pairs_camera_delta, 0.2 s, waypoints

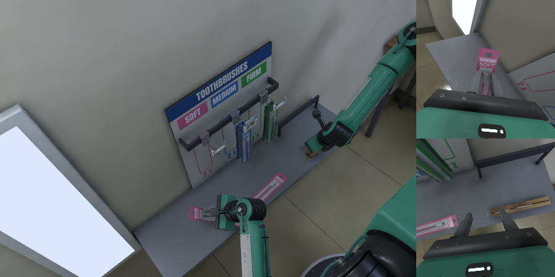R 399 19 1295, -15 17 97, 81 -54 22, 64. L -4 264 1145, -64 23 73, 7 -93 36, 22. Base. Camera 1217, -13 -59 -80

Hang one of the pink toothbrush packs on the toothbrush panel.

R: position x=+56 y=-9 z=+38 rotation rx=-8.5 ry=+0.7 rz=-3.6 | L: position x=+36 y=-29 z=-22 rotation rx=+2.0 ry=-5.4 rz=+15.8 grip=-2 | base forward=+0 left=+1 turn_left=+0.0
